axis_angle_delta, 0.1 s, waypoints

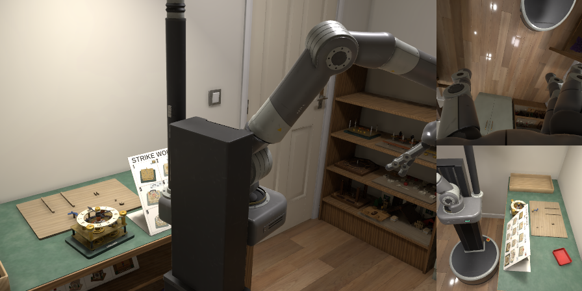R 422 -412 360, 0 0 -100, 0 100 0, 152, tips 0 -93 176, 30 122 159, 0 90 178, -30 122 159. Base. Camera -805 -630 842, 71 61 -35, 65 -76 3

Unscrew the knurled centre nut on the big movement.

position: 0.0 0.0 0.0; rotation: -0.95 0.32 0.05 0.1; thumb: 0.0 0.0 0.0; index: 0.0 0.3 -0.3; ring: 0.0 0.3 -0.3
base: 0.0 0.0 7.2
